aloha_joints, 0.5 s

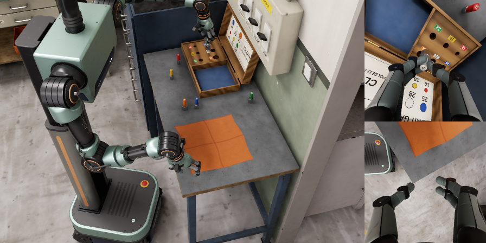R joints 7 3 114 15 -106 5, 478 -197 945, 23 21 -95, 97 0 24, 43, tips 0 -31 145, 12 29 146, -12 29 146. L joints -7 72 90 67 -76 -34, 430 592 968, 12 8 -99, -81 58 -5, 1, tips 0 11 145, 12 -5 146, -12 -10 147. Torso joints 799. Base. Camera 667 -1050 2267, -15 63 -76, 98 20 -3
[-0.122, 1.263, 1.574, 1.176, -1.330, -0.601, 0.01, 0.000, 0.011, 0.145, 0.012, -0.005, 0.146, -0.012, -0.010, 0.147, 0.114, 0.044, 1.991, 0.266, -1.855, 0.079, 0.34, 0.000, -0.031, 0.145, 0.012, 0.029, 0.146, -0.012, 0.029, 0.146, 0.799, 0.000, 0.000, 0.000]

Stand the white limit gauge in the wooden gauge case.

[0.127, 1.111, 1.264, 1.022, -1.426, -0.721, 0.00, 0.000, 0.002, 0.141, 0.012, -0.002, 0.144, -0.012, 0.001, 0.143, 0.114, 0.046, 1.989, 0.268, -1.853, 0.079, 0.34, 0.000, -0.031, 0.145, 0.012, 0.030, 0.146, -0.012, 0.030, 0.146, 0.799, 0.000, 0.000, 0.000]
